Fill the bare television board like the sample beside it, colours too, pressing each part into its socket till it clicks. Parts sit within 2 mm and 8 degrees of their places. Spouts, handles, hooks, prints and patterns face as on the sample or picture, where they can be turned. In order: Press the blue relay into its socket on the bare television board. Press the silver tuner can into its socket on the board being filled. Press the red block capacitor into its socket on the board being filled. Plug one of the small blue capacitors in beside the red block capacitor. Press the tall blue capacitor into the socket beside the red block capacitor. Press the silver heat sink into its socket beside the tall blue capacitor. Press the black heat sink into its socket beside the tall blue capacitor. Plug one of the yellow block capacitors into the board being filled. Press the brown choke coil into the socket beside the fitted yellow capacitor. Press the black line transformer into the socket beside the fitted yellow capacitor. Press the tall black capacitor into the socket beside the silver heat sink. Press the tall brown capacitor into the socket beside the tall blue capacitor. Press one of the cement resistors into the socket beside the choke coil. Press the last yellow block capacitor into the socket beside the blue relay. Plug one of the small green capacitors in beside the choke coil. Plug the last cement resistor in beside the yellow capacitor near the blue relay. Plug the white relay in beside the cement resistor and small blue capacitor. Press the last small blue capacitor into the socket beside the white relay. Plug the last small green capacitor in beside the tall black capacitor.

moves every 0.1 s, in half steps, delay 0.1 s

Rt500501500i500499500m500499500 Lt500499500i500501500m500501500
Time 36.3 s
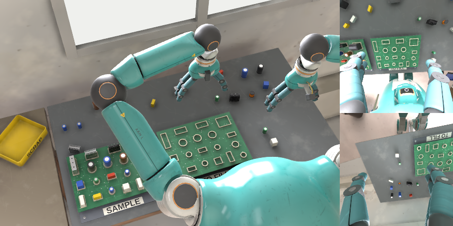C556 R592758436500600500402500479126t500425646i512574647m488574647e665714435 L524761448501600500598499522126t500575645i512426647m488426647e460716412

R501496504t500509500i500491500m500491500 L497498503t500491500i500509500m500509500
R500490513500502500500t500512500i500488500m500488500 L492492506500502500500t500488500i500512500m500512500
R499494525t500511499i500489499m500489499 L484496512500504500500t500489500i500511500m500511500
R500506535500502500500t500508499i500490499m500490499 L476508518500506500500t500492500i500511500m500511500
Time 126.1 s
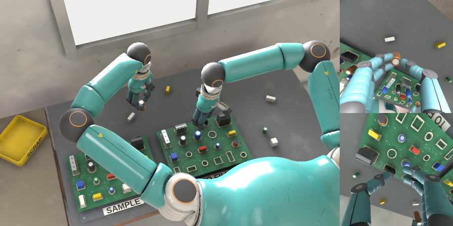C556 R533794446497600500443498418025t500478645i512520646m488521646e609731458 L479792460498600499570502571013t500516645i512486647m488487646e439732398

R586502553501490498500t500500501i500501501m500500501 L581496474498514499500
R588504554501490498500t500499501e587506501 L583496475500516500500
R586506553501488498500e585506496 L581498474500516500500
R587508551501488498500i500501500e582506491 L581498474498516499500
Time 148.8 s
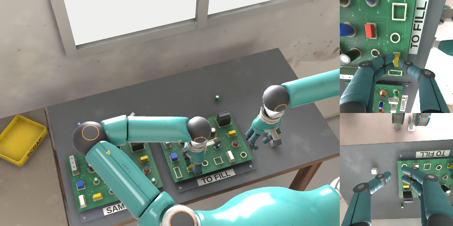C556 R571789419500600500406500467022t500480645i512519647m488519647e645725430 L519809408498600504533505406005t500511644i512489646m488489646e447740391

L500518500
L500520500
L500524500
L500528500t500475486i500519491
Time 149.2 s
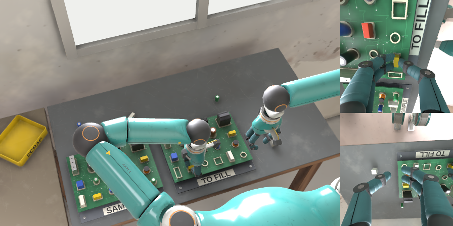C556 R571789418500600500406500467022t500480645i512519647m488519647e645725430 L519811409499600505533505406005t500511644i512489645m488489645e447741391

L500528500
hold
hold
R505494512 L499514502t500487494i500511496m500511496
R510488524 L499502502t500501500i500501500m500501500
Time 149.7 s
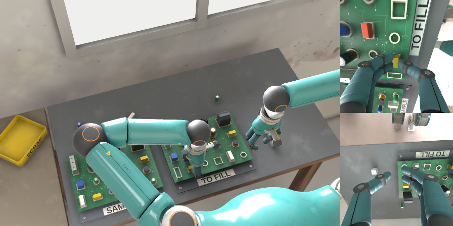C556 R571789418500600500406500467022t500480645i512519647m488519647e646725430 L519811408499600505533506406005t500510643i512488645m488488646e447741391

R516496536 L499502502t500502500i500499500m500499500
R520510546 L500502500500498500500t500502500i500498500m500498500
R523520549 Lt500502500i500497500m500497500
R524522547 L502498501t500504500i500495500m500495500
